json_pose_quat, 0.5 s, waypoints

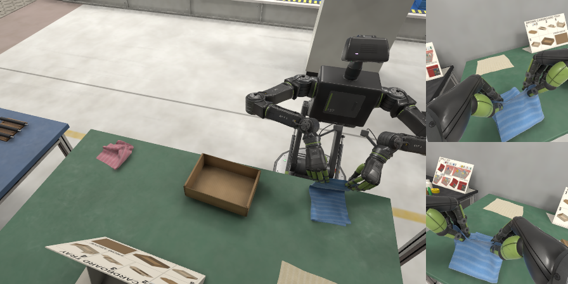R 579 -72 126, 17 46 -87, 98 1 20, 0, tips 15 37 126, 21 52 126, 4 50 126, -12 47 121, -27 49 110. L 575 17 121, 17 -47 -87, -98 0 -20, 0, tips 13 -39 125, 21 -50 126, 4 -51 126, -12 -47 122, -28 -49 110. Base. Camera 1296 -306 1014, -65 -21 -73, -29 96 -2
{"right": {"position": [0.579, -0.072, 0.126], "rotation": [0.099, -0.662, -0.705, -0.235], "gripper": 0.000, "thumb": [0.015, 0.037, 0.126], "index": [0.021, 0.052, 0.126], "middle": [0.004, 0.050, 0.126], "ring": [-0.012, 0.047, 0.121], "little": [-0.027, 0.049, 0.110]}, "left": {"position": [0.575, 0.017, 0.121], "rotation": [0.103, 0.667, -0.698, 0.238], "gripper": 0.000, "thumb": [0.013, -0.039, 0.125], "index": [0.021, -0.050, 0.126], "middle": [0.004, -0.051, 0.126], "ring": [-0.012, -0.047, 0.122], "little": [-0.028, -0.049, 0.110]}, "base": [0.000, 0.000, 0.000]}

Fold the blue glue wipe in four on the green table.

{"right": {"position": [0.623, -0.070, 0.102], "rotation": [0.163, -0.671, -0.701, -0.175], "thumb": [0.017, 0.060, 0.117], "index": [0.020, 0.040, 0.121], "middle": [0.005, 0.043, 0.122]}, "left": {"position": [0.619, 0.018, 0.097], "rotation": [0.160, 0.694, -0.678, 0.182], "thumb": [0.017, -0.061, 0.117], "index": [0.020, -0.039, 0.121], "middle": [0.004, -0.045, 0.123]}}
